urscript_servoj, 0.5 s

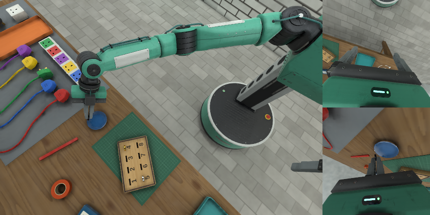R joints 69 53 -37 36 77 -71 -80, 759 -712 62, 58 14 -80, -66 65 -38, 5. L joints 116 11 -93 80 -65 96 -111, 578 -31 273, 0 0 -100, 0 100 0, 110. Torso joints 460. Camera 786 -411 660, -34 -13 -93, -55 83 9
servoj([1.2085, 0.9217, -0.6456, 0.6214, 1.3399, -1.2310, -1.4028]) # right
rq_move(244) # right
servoj([2.0315, 0.1938, -1.6303, 1.3920, -1.1323, 1.6794, -1.9322]) # left
rq_move(0) # left
set_torso([0.460])

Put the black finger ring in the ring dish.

servoj([1.1530, 0.9719, -0.6816, 0.7412, 1.3930, -1.2124, -1.3376]) # right
rq_move(255) # right
servoj([2.0323, 0.1937, -1.6297, 1.3904, -1.1317, 1.6807, -1.9332]) # left
set_torso([0.459])
